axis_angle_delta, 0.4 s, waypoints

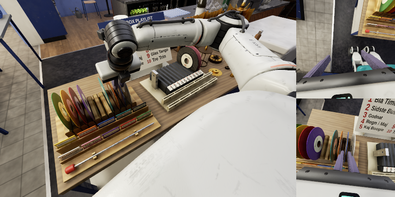R 498 -204 959, 47 -7 -88, -16 -99 0, 16. L 270 280 1062, 0 0 -100, 12 -99 0, 128. Base. Head -41 49. Camera 129 -51 1303, 50 -43 -75, -65 -76 0

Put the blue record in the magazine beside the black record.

right position: 0.7 -0.1 -1.4; rotation: 0.56 -0.62 0.55 0.4; gripper: 0.0
left position: 0.0 0.0 0.0
base: 0.0 0.0 0.0
head: 0.0 -0.1
